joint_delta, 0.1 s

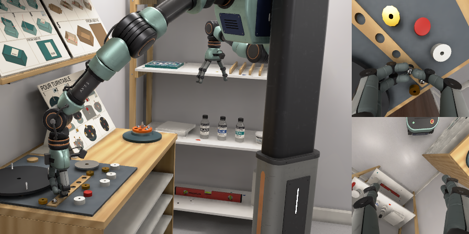R joints 37 -7 72 -6 -109 -88, 594 -180 227, 0 0 -100, 0 100 0, 126, tips 0 -75 146, 12 74 147, -12 74 147. L joints -43 61 52 102 -41 -55, 82 710 20, 0 0 -100, -100 0 0, 5, tips 0 12 129, 12 -11 131, -12 -9 130. Torso joints 936. Base. Camera -1189 1091 595, 83 -50 -25, -51 -86 3

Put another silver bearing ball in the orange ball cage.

R500500499501501500500 L420557572539520560495t500496498i500503498m500502499 B500500500
